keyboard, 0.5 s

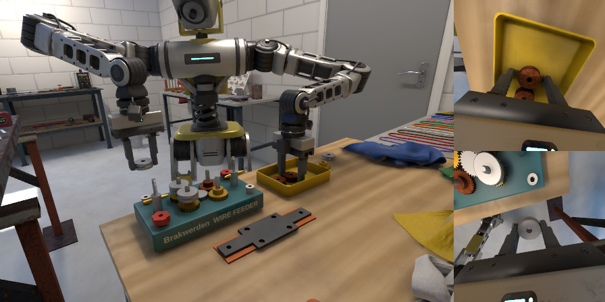R -213 215 573, 0 100 0, -84 0 -55, 43. L 170 309 665, 0 100 0, 54 1 -84, 62. Base. Camera 327, -1 32 95, 100 5 0

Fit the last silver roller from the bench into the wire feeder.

R> x10 L> d28 r40 w28
